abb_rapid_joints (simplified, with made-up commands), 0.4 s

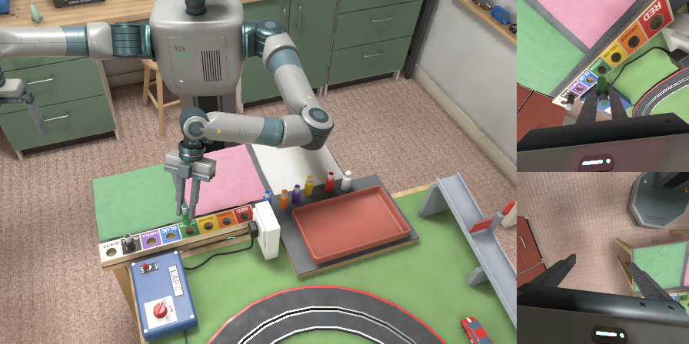R joints 124 77 -96 109 -73 113 -145, 449 -502 232, 0 0 -100, 0 100 0, 128. L joints 86 17 -73 101 67 -93 59, 668 -22 119, 39 -15 -91, 34 94 -1, 24. Torso joints 556. Camera 1424 136 1130, -66 4 -75, 4 100 1
T_ROB_R: MoveAbsJ [123.8,77.3,-95.6,109.3,-73.3,113.1,-145.0], v10, fine, tool0;
T_ROB_R: g_MoveTo 128.0;
T_ROB_L: MoveAbsJ [85.8,17.2,-73.2,100.6,66.8,-93.2,59.3], v10, fine, tool0;
T_ROB_L: g_MoveTo 24.5;
Set_torso [555.5];

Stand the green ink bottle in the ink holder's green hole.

T_ROB_L: MoveAbsJ [82.7,17.7,-74.8,101.4,63.7,-91.1,59.7], v100, fine, tool0;
T_ROB_L: g_MoveTo 20.9;
